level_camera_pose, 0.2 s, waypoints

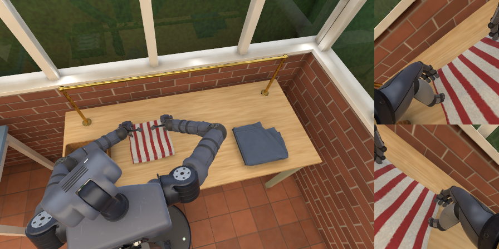R -116 1234 690, -8 100 1, -27 -4 96, 45, tips 15 17 124, 21 77 126, 4 77 125, -12 77 121, -28 79 109. L -325 1233 643, 6 100 4, 19 3 -98, 45, tips 15 -17 124, 21 -77 125, 4 -77 125, -13 -77 122, -28 -79 109. Base. Camera 1273, 3 87 50, 100 -3 0
R471808423492600501473496596045t500500500i500500500m500500500r500500500l500500500 L419808411506600504519503402045t500500500i500500500m500500500r500500500l500500500 B500500500

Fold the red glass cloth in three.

R471810424492600502473496596045i500501499 L418810412506600505519503402045
